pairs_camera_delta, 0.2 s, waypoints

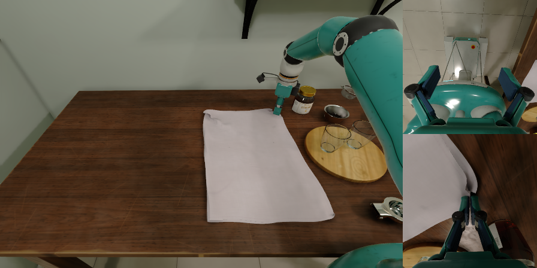R 306 -94 801, 2 72 69, 47 -62 63, 2. L -77 267 120, 1 72 69, 1 -69 72, 96. Camera 506, -1 -72 -69

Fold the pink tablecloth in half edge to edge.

R: position x=+0 y=+3 z=+1 rotation rx=-0.3 ry=+0.1 rz=+0.0 grip=-2 | L: position x=+0 y=+0 z=+0
